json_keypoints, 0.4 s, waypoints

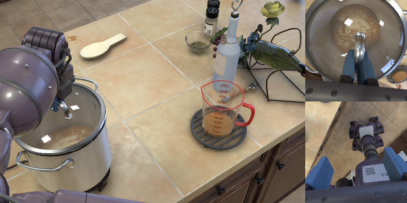R 452 84 538, 0 0 -100, 0 -100 0, 94. L 401 659 310, 6 14 -99, 92 -39 0, 10. Camera -112 314 921, 67 14 -73, 20 -98 -1
{"right": {"points": [451.9, 84.4, 657.7, 451.8, 141.5, 537.7, 451.8, 27.5, 537.7]}, "left": {"points": [394.7, 641.3, 428.9, 415.2, 652.7, 310.3, 387.7, 664.4, 310.4]}}

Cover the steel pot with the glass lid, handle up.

{"right": {"points": [451.3, 83.8, 658.2, 451.3, 140.9, 538.2, 451.2, 26.9, 538.1]}, "left": {"points": [394.4, 640.7, 427.6, 429.5, 645.7, 308.9, 372.6, 669.9, 309.2]}}
